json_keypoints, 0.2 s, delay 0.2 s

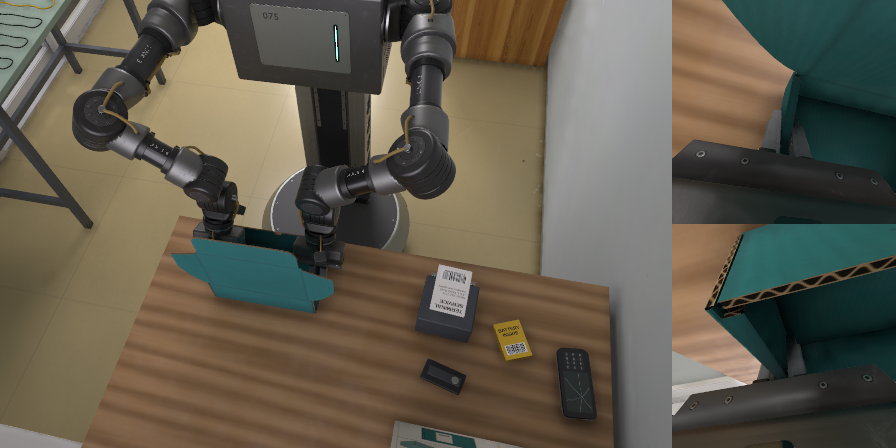R 547 -139 29, 48 0 -88, 0 100 0, 9. L 550 101 40, 51 0 -86, 0 -100 0, 10. Base. Camera 1083 312 1239, -50 -14 -85, -20 98 -5
{"right": {"points": [489.2, -138.8, 133.8, 546.8, -153.9, 28.5, 546.9, -124.5, 28.5]}, "left": {"points": [489.4, 100.5, 143.1, 550.2, 85.7, 39.7, 550.2, 115.5, 39.7]}, "base": [0.0, 0.0, 0.000]}

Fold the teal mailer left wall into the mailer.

{"right": {"points": [488.4, -138.9, 128.1, 548.3, -153.0, 24.3, 548.4, -125.9, 24.2]}, "left": {"points": [491.2, 100.6, 132.4, 551.2, 85.6, 28.6, 551.3, 114.5, 28.4]}, "base": [0.0, 0.0, 0.001]}
